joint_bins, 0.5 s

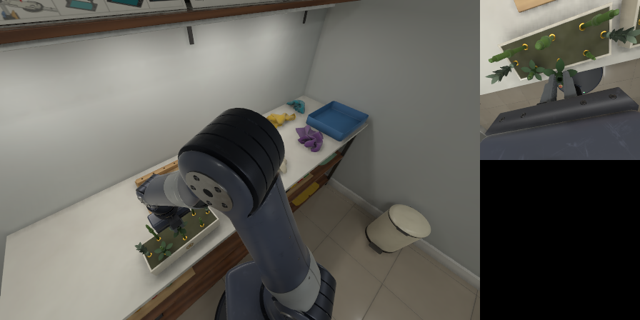R joints -54 32 97 0 51 20, 299 332 168, 0 -1 -100, 57 -82 1, 15. Torso joints 548. Base. Camera 20 146 774, 69 -8 -72, -11 -99 0

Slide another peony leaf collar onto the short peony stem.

128 133 129 128 122 128 0 128 128 128 128
